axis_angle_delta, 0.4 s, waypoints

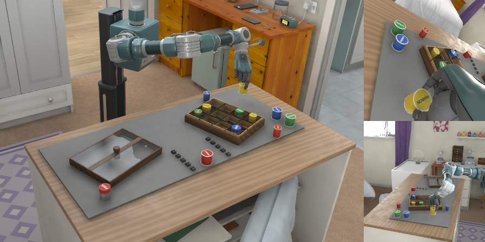R 589 89 1045, 0 0 -100, 54 -84 0, 23, tips 15 21 124, 16 73 125, 7 44 64, -9 40 57, -21 40 52. Base. Camera 1087 -1646 1913, -36 78 -52, 90 44 4

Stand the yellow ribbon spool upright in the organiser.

position: 0.7 -9.1 2.0; rotation: -0.43 0.90 -0.05 0.1; gripper: 0.8; thumb: 0.1 1.6 -0.3; index: 0.1 -1.7 -0.4; middle: 0.0 0.0 -0.1; ring: -0.1 0.1 -0.1; little: 0.0 0.0 0.0
base: 0.0 0.0 0.0
